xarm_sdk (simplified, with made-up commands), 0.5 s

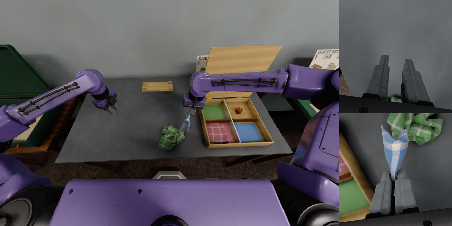R 448 -108 204, 1 6 -100, 11 99 6, 8. L 461 300 202, 0 -1 -100, 95 -31 0, 22. Base. Head 0 57. Camera 120 0 708, 54 0 -84, 0 -100 0
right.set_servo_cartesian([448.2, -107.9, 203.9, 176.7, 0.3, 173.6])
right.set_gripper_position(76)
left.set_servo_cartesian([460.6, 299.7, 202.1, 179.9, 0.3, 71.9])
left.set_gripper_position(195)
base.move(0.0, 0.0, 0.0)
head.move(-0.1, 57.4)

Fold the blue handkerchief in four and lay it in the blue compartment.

right.set_servo_cartesian([416.0, -230.9, 203.7, 176.9, 0.1, 179.3])
right.set_gripper_position(41)
left.set_servo_cartesian([460.4, 299.8, 202.1, 179.9, 0.2, 71.9])
head.move(-0.1, 57.3)
